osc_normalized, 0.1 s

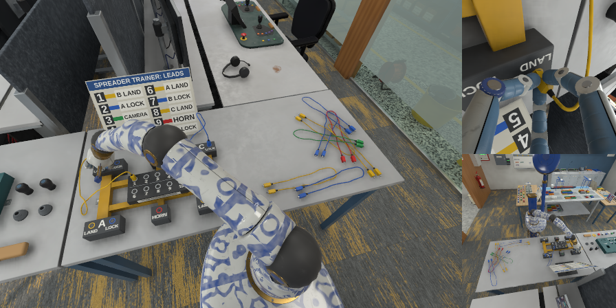R 580 548 868, 31 50 -81, 47 66 59, 6, tips 0 -7 144, 12 7 145, -11 7 145. Base. Camera 10 134 1584, 57 -13 -81, -23 -97 0

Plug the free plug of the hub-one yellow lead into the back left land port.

[0.000, 0.000, 0.008, 0.000, 0.000, 0.000, 0.87, 0.000, 0.000, 0.000, 0.000, 0.000, 0.000, 0.000, 0.000, 0.000, 0.000, 0.000, 0.000]
